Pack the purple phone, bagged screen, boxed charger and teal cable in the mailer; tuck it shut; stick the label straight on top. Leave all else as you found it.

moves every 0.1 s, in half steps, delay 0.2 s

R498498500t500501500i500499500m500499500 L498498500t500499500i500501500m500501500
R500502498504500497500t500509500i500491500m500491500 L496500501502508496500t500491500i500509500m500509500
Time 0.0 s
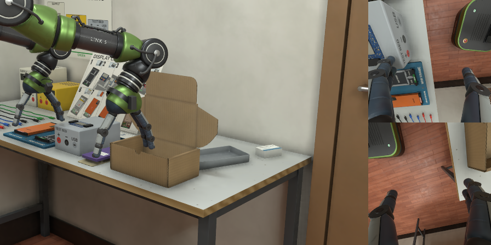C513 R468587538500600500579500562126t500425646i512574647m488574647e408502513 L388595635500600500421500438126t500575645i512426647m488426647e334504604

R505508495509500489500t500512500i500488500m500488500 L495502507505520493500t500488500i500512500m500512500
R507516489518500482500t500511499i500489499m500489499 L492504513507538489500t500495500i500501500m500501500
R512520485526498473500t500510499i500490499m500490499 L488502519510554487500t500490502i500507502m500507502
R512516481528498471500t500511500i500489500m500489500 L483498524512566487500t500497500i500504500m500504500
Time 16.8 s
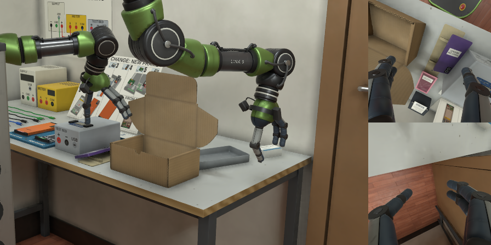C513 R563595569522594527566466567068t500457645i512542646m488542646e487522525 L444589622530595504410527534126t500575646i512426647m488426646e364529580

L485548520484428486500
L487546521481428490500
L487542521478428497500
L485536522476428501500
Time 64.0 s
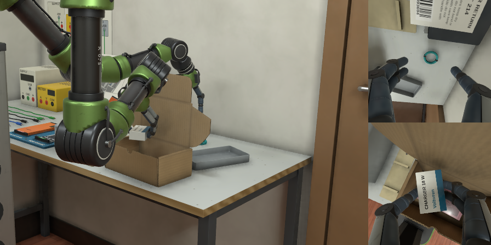C513 R472595605510589545598500478042t500473644i512531646m488532646e452573501 L512595680512599491560500580085t500551646i512450647m488450647e425550620

R498570498
R498560498
R498548498
R498538498
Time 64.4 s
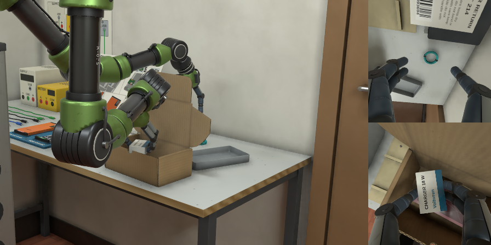C513 R471607606510589545598500478042t500473644i512531646m488532646e451573498 L512595680512599491560500580085t500551646i512450647m488450647e425550620

R498524498
hold
hold
hold
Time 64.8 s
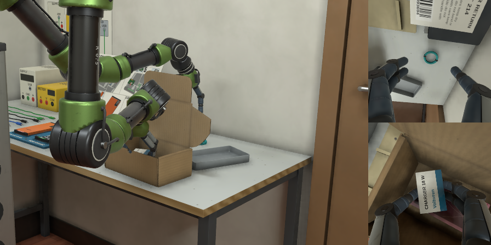C513 R471613605510589545598500478042t500473644i512531646m488532646e450573497 L512595680512599491560500580085t500551646i512450647m488450647e425550620

hold
hold
R500500500
hold
hold
R500498500
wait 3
Rt500514497i500483496m500491499 Lt500495500i500505500m500505500
Rt500501500i500499500m500499500
Rt500499500i500501500m500501500 Lt500495500m500505500
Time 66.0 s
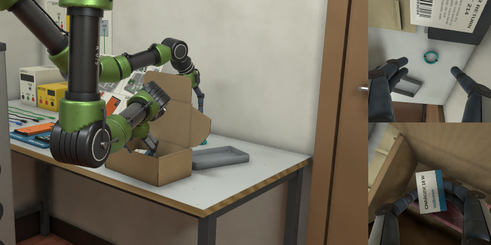C513 R472613606510589545598500478042t500473644i512531646m488532646e450573497 L512595680512599491560500580084t500551646i512450647m488450647e425550620

Rt500498500i500503500m500503500 Lt500496500i500503500m500503500
Rt500497500i500503500m500504500 Lt500499500i500501500
Rt500494500i500504500m500505500
Rt500493500m500503500
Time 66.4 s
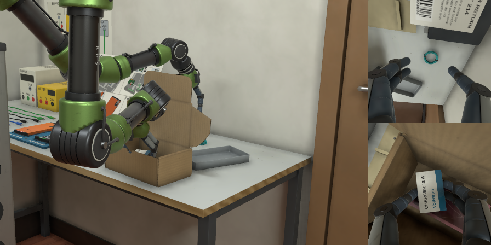C513 R472613606510589545598500478047t500470645i512534647m488535646e450573497 L512595680512599491560500580073t500545646i512455647m488455647e425550620

Rt500495501m500500501
hold
hold
Rt500499500
hold
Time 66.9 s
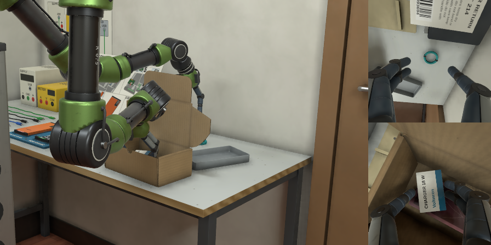C513 R472613606510589545598500478057t500463645i512537647m488537647e450573497 L512595680512599491560500580073t500546646i512455647m488455647e425550620

L507508493
R498496498 L524528485500500498500
R498482498 L535546478
R500460498 L537556476
R500430500 L527546481500498500500
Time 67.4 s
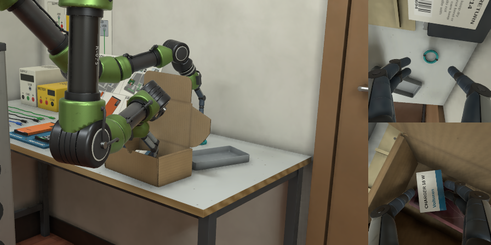C513 R472613605510589545598500478058t500462645i512537647m488537647e450573497 L514598679512599491560500580073t500546646i512455647m488455647e426550620

R498400500 L514528488
R496394498 L505510495
R493410491500498500500 L500502498500500498500
R483442472498498502500
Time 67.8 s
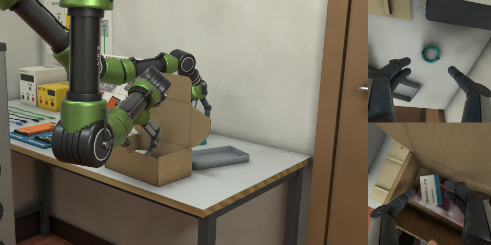C513 R472601605510588545598500478058t500462645i512537647m488537647e451573498 L519605676512599491559500580073t500546646i512455647m488455647e429548620

R469470440496496503500
R453490407491496505500
R444500386489494507500
R439510373487494508500
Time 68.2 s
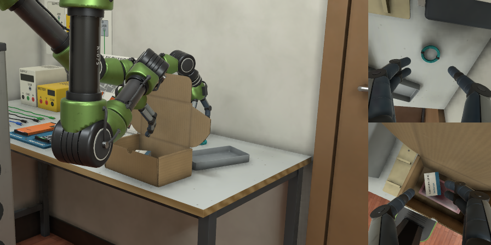C513 R469591600509589544598500479058t500462645i512537647m488537647e451573498 L519605676513599490559500580073t500546646i512455647m488455647e429548619

R440518370485494510500
R443530372484494514500 L498498500
R447546376484494516500
R450560381484496518500
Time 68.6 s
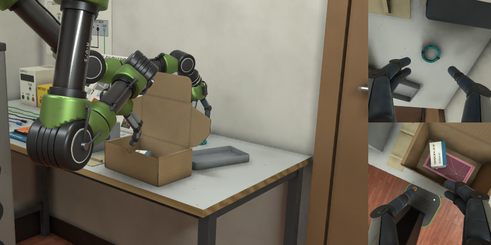C513 R459593579503592538598504483058t500462645i512537647m488537647e443569481 L519605676513599491559500580073t500546646i512455647m488455647e429548619

R452574387486498516500
R454572400488498515500
R458560416491498509500
R469538440493498505500
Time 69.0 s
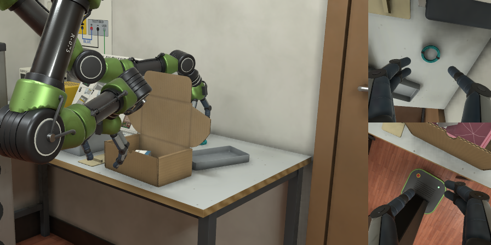C513 R451604559493595530598512484058t500462645i512537647m488537647e432560465 L519605676513599491559500580073t500546646i512455647m488455647e429548620

R480518465
hold
hold
R500500500
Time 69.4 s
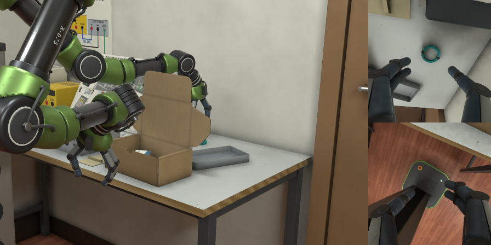C513 R446610549490596527598514485058t500462645i512537647m488537647e425553458 L519605676513599491559500580073t500546646i512455647m488455647e429548620

hold
hold
R498500500 L498518500500496500500
L498538500500494500500
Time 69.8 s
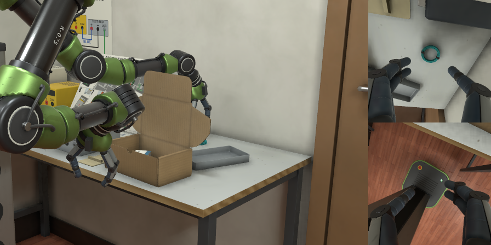C513 R446610549490596526598514485058t500462645i512537647m488537647e425553458 L519605676513599491559500580073t500546646i512455647m488455647e429548620

L500558500500492500500
L500562498
L498556498
L498542498
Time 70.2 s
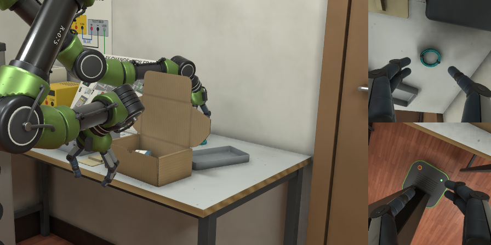C513 R446610549490596526598514485058t500462645i512537647m488537647e425553458 L519611676513599491557500582073t500546646i512455647m488455647e429548620

L498526498
L498510500
L498502500
hold
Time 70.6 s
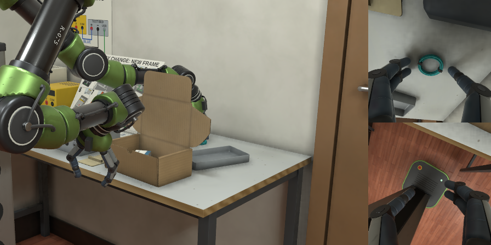C513 R446610549490596526598514485058t500462645i512537647m488537647e425553458 L519619676513599491556500583073t500546646i512455647m488455647e430546620

hold
Lt500496500i500504500m500504500
Lt500495500i500505500m500505500
Lt500495500m500505500
Lt500495500i500505500m500505500
Lt500495500i500505500m500505500
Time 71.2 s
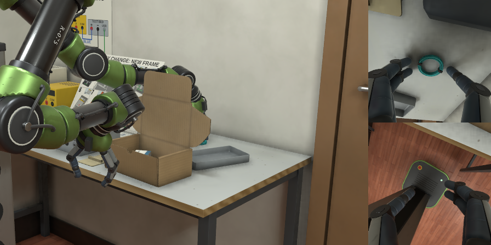C513 R446610549490596526598514485058t500462645i512537647m488537647e425553458 L519619676513599491556500583066t500541646i512458647m488460647e431546620

Lt500495500i500505500m500505500
Lt500495500i500505500m500505500
Lt500495500i500505500m500505500
Lt500495500i500505500m500505500
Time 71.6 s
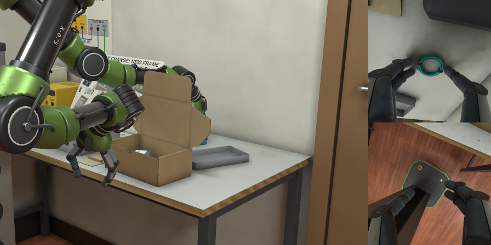C513 R446610549490596526598514485058t500462645i512537647m488537647e425553458 L519619676513599491556500583056t500536646i512461647m488464647e431546620

Lt500495500i500505500m500505500
Lt500498500i500505500m500505500
Lt500501500i500505500m500500499
Li500505500
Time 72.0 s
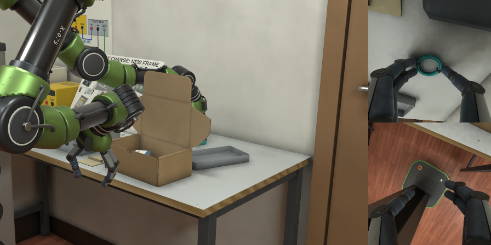C513 R446610549490596526598514485058t500462645i512537647m488537647e425553458 L519619676513599491556500583048t500532646i512465647m488469647e431546620

Li500505500
Lt500487497i500507499m500509499
Lt500475492i500516496m500518496
L498496500t500468487i500524493m500524493
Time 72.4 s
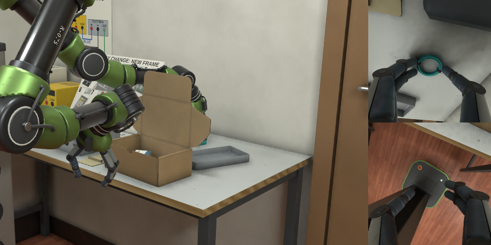C513 R446610549490596526598514485058t500462645i512537647m488537647e425553458 L519619676513599491556500583048t500533646i512468647m488469646e431546620

L498476500t500470488m500524493
L496452498i500526492m500525492
L495418495t500473490i500528492m500522494
L493392489i500528491
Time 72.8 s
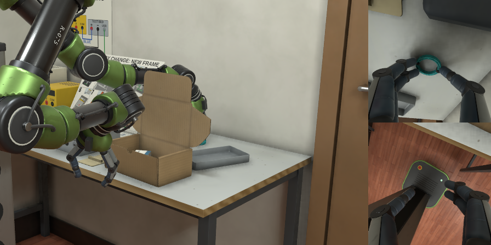C513 R446610549490596526598514485058t500462645i512537647m488537647e425553458 L519617676513599491556500583041t500527644i512467647m488473646e430547620

L488372480500502500500
L483364472500506500500
L476364463500508500500
L473366454502508500500
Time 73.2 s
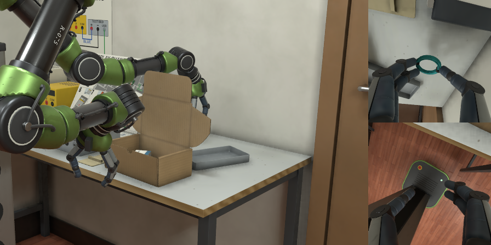C513 R446610549490596526598514485058t500462645i512537647m488537647e425553458 L518599674514599491557499582041t500527644i512467647m488473646e428549618

L471368444502508500500
L468374436504510500500
L467378425504510500500
L466384417504510500500
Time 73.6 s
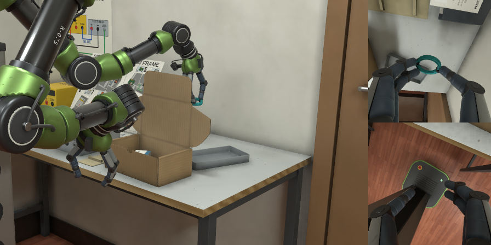C513 R446610549490596526598514485058t500462645i512537647m488537647e425553458 L514578667514599492560498580041t500527644i512467647m488473646e426552615

L463392409504510500500
L462402401506510501500
L459412392506510499500
L458422384506508497500
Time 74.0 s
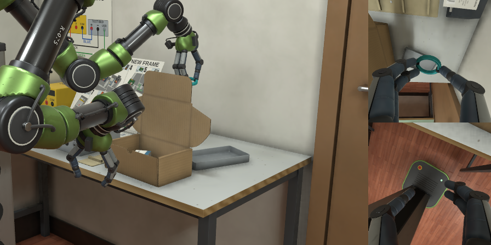C513 R446610549490596526598514485058t500462645i512537647m488537647e425553458 L508557651514599495565495576041t500527644i512467647m488473646e426554610

L457434378504508497500
L453446373503508494500
L450458371503508494500
L444470368501510494500
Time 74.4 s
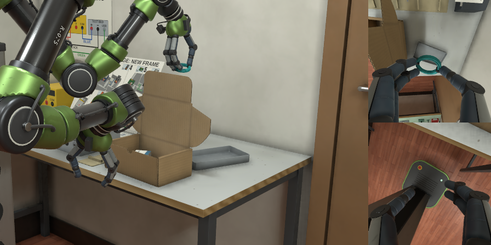C513 R446610549490596526598514485058t500462645i512537647m488537647e425553458 L502546634516599498568490573041t500527644i512467647m488473646e426556604

L438486369501512494500t500474491m500522492
L433500373499514496500
L429518376499518496500
L428534384500522498500
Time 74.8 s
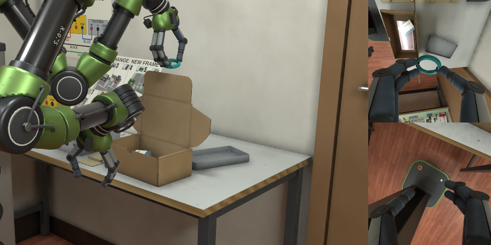C513 R446610549490596526598515485058t500462645i512537647m488537647e425553458 L493542613520598498572486569041t500528644i512467647m488473646e423560594

L436556399500526502500
L448576417501530506500
L471600440501534510500
L491618459499536512500
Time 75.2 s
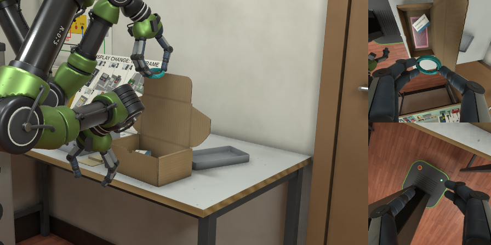C513 R446610549490596526598514485058t500462645i512537647m488537647e425553458 L483548594521598496579486559041t500528644i512467647m488473646e411566586

L509630477496534514500
L519636490494530513500
L526638501491526511500
L528636505489520509500
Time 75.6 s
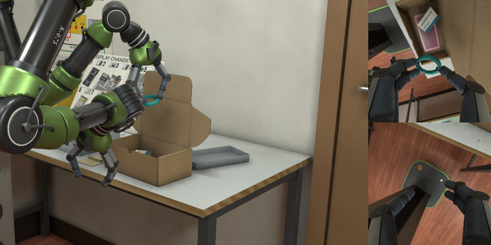C513 R446610549490596526598514485058t500462645i512537647m488537647e425553458 L481567587512599493590492542041t500528644i512467647m488473646e396571584

L523618509489514505500
L515592508494508503500
L509556505
L504526502498500500500
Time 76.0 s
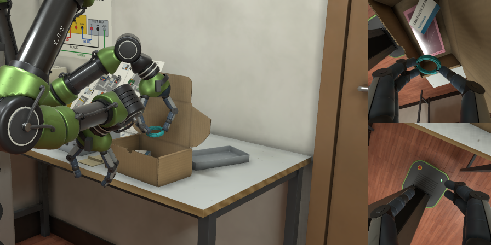C513 R446610549490596526598514485058t500462645i512537647m488537647e425553458 L485589587505599486595499532041t500528644i512467647m488473646e389572585

hold
hold
Lt500475492i500529490m500523491
hold
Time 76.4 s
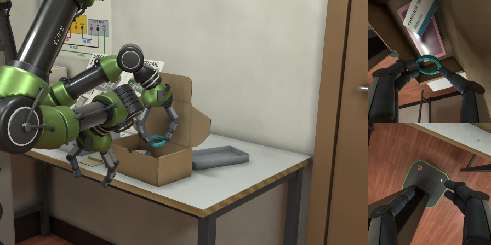C513 R446610549490596526598514485058t500462645i512537647m488537647e425553458 L486594588505599485595500531041t500528644i512467647m488473646e388573585

hold
hold
hold
hold
L498520502500502500500
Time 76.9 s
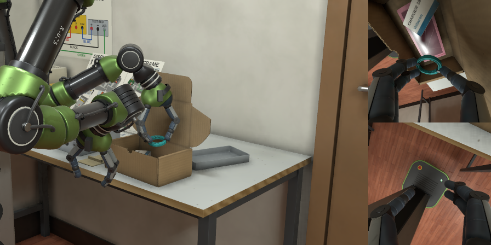C513 R446610549490596526598514485058t500462645i512537647m488537647e425553458 L486594588505599485595500531041t500529644i512468646m488474646e387573585

L498544500
L498568500
L500576500
L500570500
L498562500
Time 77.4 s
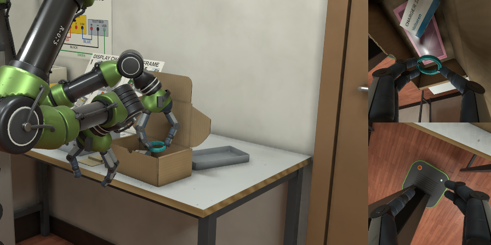C513 R446610549490596526598514485058t500462645i512537647m488537647e425553458 L486600588505599485595500531041t500529644i512468646m488474646e385573585

L498548500
L498540500
L498524500
hold
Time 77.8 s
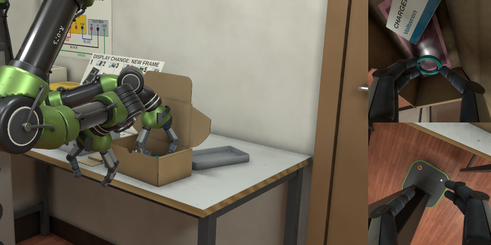C513 R446610549490596526598514485058t500462645i512537647m488537647e425553458 L486611588505599485595500530041t500529644i512468646m488474646e383573585

hold
hold
Lt500486497i500514497m500511497
Lt500499500i500501500m500500501
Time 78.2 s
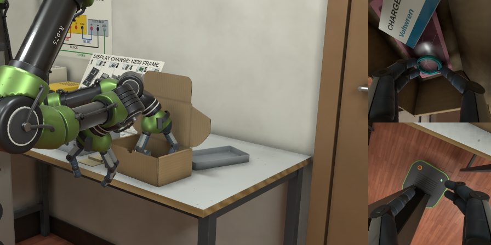C513 R446610549490596526598514485058t500462645i512537647m488537647e425553458 L486613588505599485595500531041t500529644i512468646m488474646e382573585

Lt500501500i500499500m500498500
Lt500502500i500498500m500497500
Lt500503500i500497500m500496500
Lt500507500i500494500m500489501
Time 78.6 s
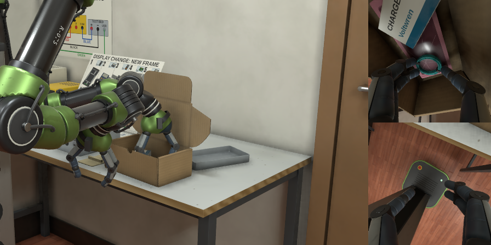C513 R446610549490596526598514485058t500462645i512537647m488537647e425553458 L486613588505599485595500531045t500531645i512465647m488473645e382573585

Lt500508501m500488501
Li500498500m500492501
Lm500497500
Li500501500
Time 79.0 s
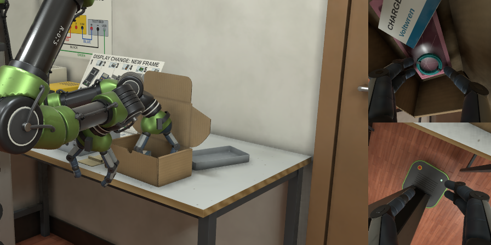C513 R446610549490596526598514485058t500462645i512537647m488537647e425553458 L486614588505599485595500531059t500538645i512461647m488463646e382573585

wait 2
L500498500
hold
L500484500
L498462500
L498430500
L498400500
L493394495
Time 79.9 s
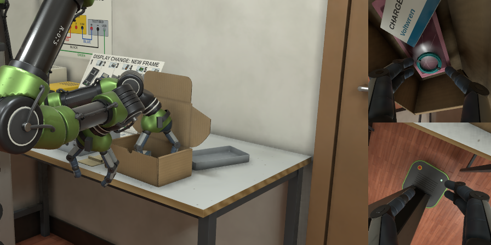C513 R446610549490596526598514485058t500462645i512537647m488537647e425553458 L486612588505599485595500531061t500540646i512461647m488461646e382573585

L484410484
L469444470
L459474459
L461492461
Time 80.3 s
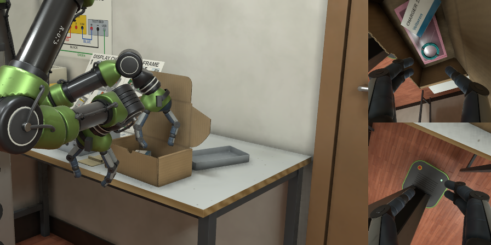C513 R446610549490596526598514485058t500462645i512537647m488537647e425553458 L485596587506599485595499531061t500540646i512461647m488461646e386573585

L475500475
L489500489
hold
hold
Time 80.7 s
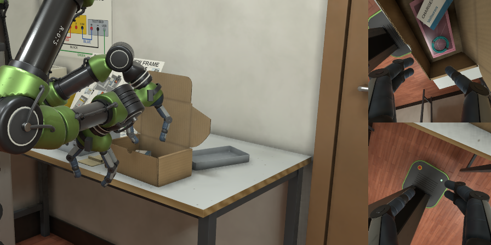C513 R446610549490596526598514485058t500462645i512537647m488537647e425553458 L480593581505599485595499531061t500540646i512461647m488461646e382573584

hold
R498498500
R498492500e500494502 L498494500e500492500
R498482500e500482502 L498482500e498482500
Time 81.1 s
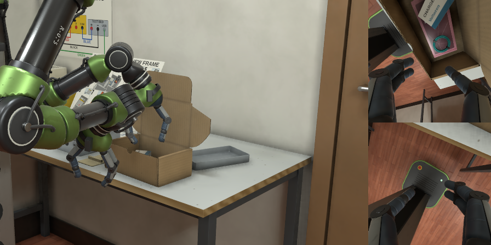C513 R446610549490596526598514485058t500462645i512537647m488537647e425553458 L479593581505599485595500531061t500540646i512461647m488461646e381573584

R500466500e500466502 L498466500e498466500
R500452500e500454502 L498452500e500454500
R500438500e500448502 L498438500e504448500
R498436500e500446500 L500436500e504446500
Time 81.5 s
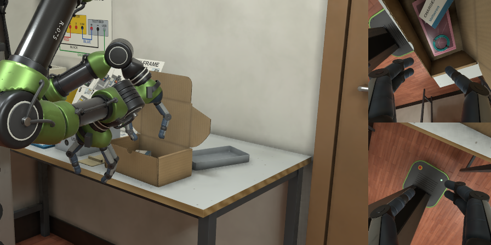C513 R446607549490596526598515485058t500462645i512537647m488537647e425551458 L479589581505599485595500531061t500540646i512461647m488461646e381571584

R498440500e500446500 L500438500e504446500
R498444500e500446500 L500444500e502446500
R498446500e500448502 L498446502e500446500
R498444500e500448502 L498446502e500446500
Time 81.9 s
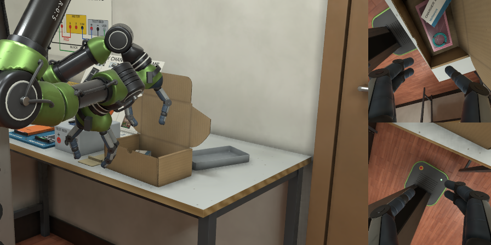C513 R446596549490596526598514485058t500462645i512537647m488537647e425542458 L479579581505599485595500531061t500540646i512461647m488461646e382562584

R498444500e500448502 L498446500e500446500
R498448500e500448502 L498448500e500446500
R498450500e500448502 L500448500e500446500
R498448500e500448502 L500448500e500446500
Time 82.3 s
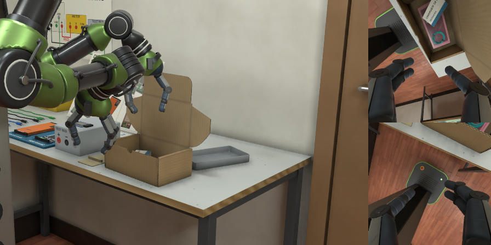C513 R446587549490596526598515485058t500462645i512537647m488537647e425533458 L479570581505599485595500531061t500540646i512461647m488461646e382553584

R500446500e500448502 L498446500e500446500
R500448500e500448502 L498448500e498446500
R500446500e500448502 L498446500e500446500
R498450502e502448500 L498450500e498446500
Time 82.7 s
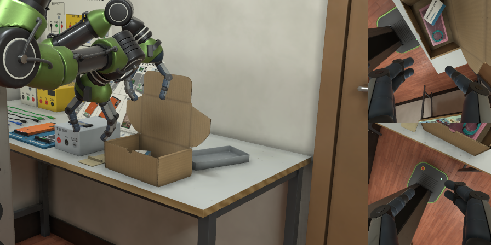C513 R446579549490596526598515485058t500462645i512537647m488537647e425525458 L479561581505599485595500531061t500540646i512461647m488461646e382544584

R498458502e502448500 L498458500e494446499
R498474500e502462500 L498472500e494460499
hold
hold
